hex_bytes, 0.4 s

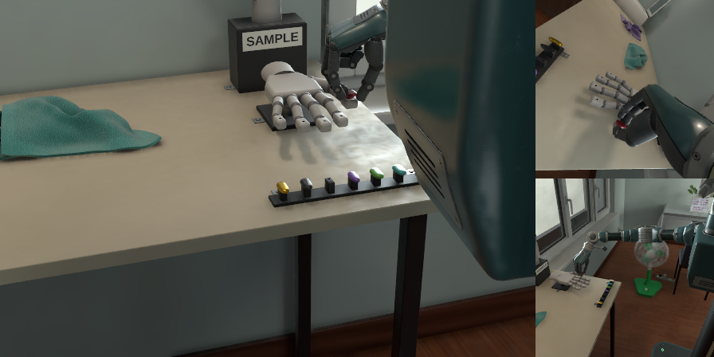R 112 456 1176, -12 99 10, -99 -12 -2, 13, tips 17 23 125, 21 54 125, 4 49 123, -9 33 67, -20 34 61. Base. Camera 534, -1 46 89, 100 2 0

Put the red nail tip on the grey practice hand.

7FF7FB7FF800800800FFF80D86D7F27FE7FF8138037FE7BD800800800800800800800800800
